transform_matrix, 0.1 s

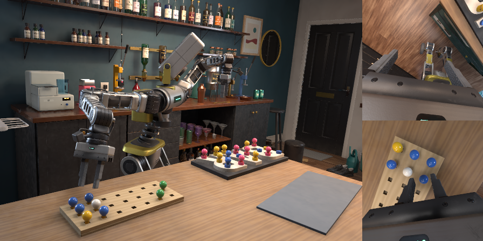R 100 -775 85, 3 -38 -93, -100 -9 0, 37. L 314 254 283, 0 0 -100, 0 -100 0, 110. Base. Camera 619 -1512 473, -30 93 -20, 95 31 6
right matrix: 0.089 -0.996 0.033 0.100 -0.922 -0.094 -0.375 -0.775 0.376 0.003 -0.926 0.085; gripper: 0.037
left matrix: 1.000 0.001 0.000 0.314 0.001 -1.000 0.000 0.254 0.000 0.000 -1.000 0.283; gripper: 0.110
base: 0.000 0.000 0.000

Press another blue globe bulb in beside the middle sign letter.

right matrix: 0.089 -0.996 0.033 0.101 -0.922 -0.094 -0.375 -0.775 0.376 0.003 -0.927 0.075
left matrix: 1.000 0.001 0.000 0.314 0.001 -1.000 0.000 0.254 0.000 0.000 -1.000 0.284
